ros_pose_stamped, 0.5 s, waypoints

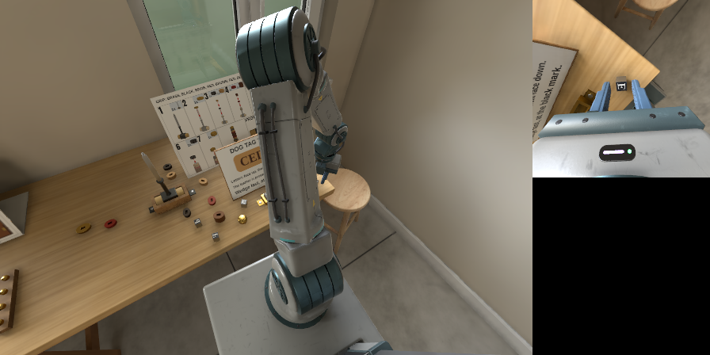R 349 -251 39, 0 0 -100, -70 -72 0, 36. Camera -9 119 668, 55 -26 -79, -42 -91 0
pose: {position: {x: 0.3485, y: -0.2505, z: 0.0394}, orientation: {x: -0.927, y: 0.376, z: -0.001, w: 0.000}}
gripper: {position: 0.0361}

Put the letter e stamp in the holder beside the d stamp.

pose: {position: {x: 0.3484, y: -0.2508, z: 0.0270}, orientation: {x: -0.926, y: 0.377, z: -0.001, w: 0.000}}
gripper: {position: 0.0341}
